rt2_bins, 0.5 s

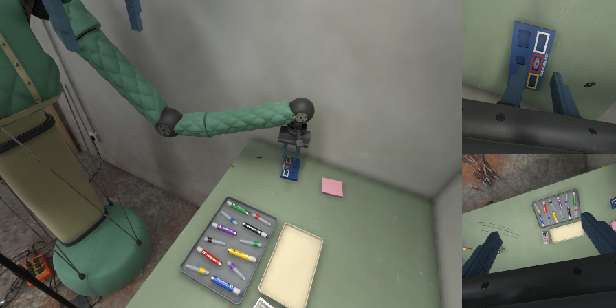R 640 56 616, 0 0 -100, 0 100 0, 110. L 865 528 84, 1 0 -100, -97 -26 -1, 34. Camera 1030 -190 745, -38 62 -69, 84 54 2

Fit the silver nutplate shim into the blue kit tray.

0 128 128 128 128 128 128 0 128 120 144 128 128 128 173
